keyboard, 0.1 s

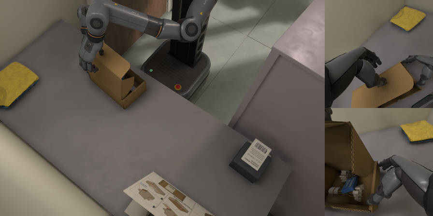R -296 1073 778, 55 73 -41, -78 28 -56, 96, tips 17 -13 121, 29 107 123, 6 107 125, -18 107 121. L -258 912 678, 16 95 26, 65 -30 70, 44, tips 17 -16 124, 26 -77 124, 6 -77 124, -15 -77 121. Base. Camera 1146, 1 89 45, 100 -1 0

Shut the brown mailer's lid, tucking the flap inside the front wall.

R> x8
